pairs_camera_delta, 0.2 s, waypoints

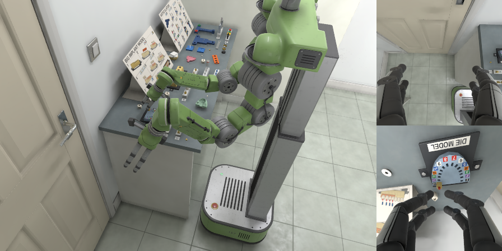R -224 -123 1525, -49 46 74, -38 65 -66, 20, tips 19 -18 147, 18 18 147, -18 16 147, -18 -17 146. L -175 90 1005, -47 52 71, 26 -68 68, 126, tips 18 74 147, 18 -74 147, -18 -74 147, -18 74 147. Base. Camera 1085, 3 -70 -71

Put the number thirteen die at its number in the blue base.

R: position x=+15 y=-1 z=-3 rotation rx=-0.2 ry=+4.2 rz=+4.2 grip=-2 thumb thumb_x=+0 thumb_y=+1 thumb_z=+0 index index_x=+0 index_y=-1 index_z=+0 middle middle_x=+0 middle_y=+0 middle_z=+0 ring ring_x=+0 ring_y=+0 ring_z=+0 | L: position x=+0 y=+0 z=+0 | base forward=+0 left=+0 turn_left=+0.0
